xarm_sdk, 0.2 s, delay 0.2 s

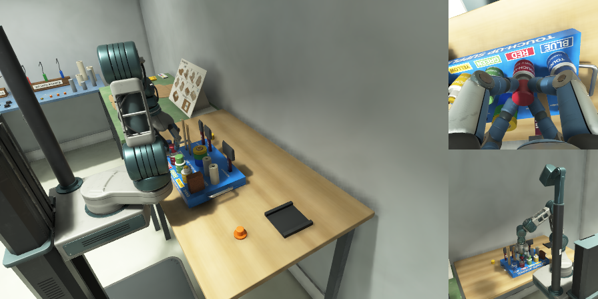R 334 168 123, 22 -9 -97, 84 52 14, 26, tips 0 -22 156, 22 0 155, 0 22 156, -23 0 156. Base. Camera 132 -776 676, 35 77 -53, 88 -46 -8
arm.set_servo_cartesian([334.0, 167.7, 122.9, 171.8, 11.0, 120.0])
arm.set_gripper_position(135)
arm.move_thumb(0.0, -22.0, 155.9)
arm.move_index(22.2, 0.0, 155.5)
arm.move_middle(0.0, 22.5, 156.2)
arm.move_ring(-22.7, 0.0, 156.5)
base.move(0.0, 0.0, 0.0)

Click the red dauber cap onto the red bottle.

arm.set_servo_cartesian([333.9, 167.5, 105.8, 171.8, 10.9, 120.0])
arm.set_gripper_position(58)
arm.move_thumb(0.0, -0.5, 144.2)
arm.move_index(-13.8, -2.0, 130.4)
arm.move_middle(2.0, -12.5, 133.1)
arm.move_ring(13.3, -2.0, 132.4)
